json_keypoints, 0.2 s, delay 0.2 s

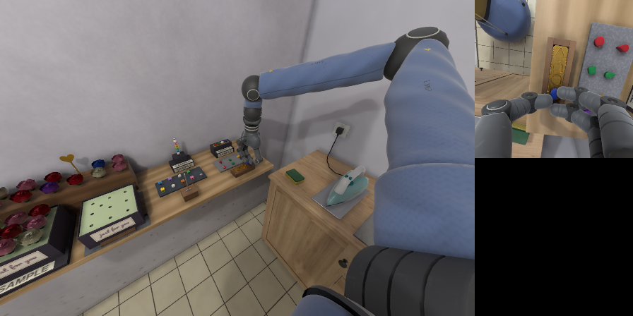R 689 -356 39, 0 1 -100, 97 26 0, 0, tips 0 -14 159, 15 14 161, -15 4 158. Camera 136 -43 531, 74 -33 -59, -41 -91 0
{"arm": {"points": [688.7, -356.8, 159.3, 678.7, -358.7, 39.3, 698.4, -353.5, 39.3], "thumb": [0.0, -13.7, 158.6], "index": [15.2, 14.0, 160.7], "middle": [-15.2, 4.4, 157.9]}}

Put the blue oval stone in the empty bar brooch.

{"arm": {"points": [688.2, -356.8, 151.5, 678.7, -358.7, 31.5, 698.1, -353.6, 31.5], "thumb": [0.0, -9.0, 155.8], "index": [15.2, 8.6, 157.6], "middle": [-15.2, 4.8, 157.8]}}
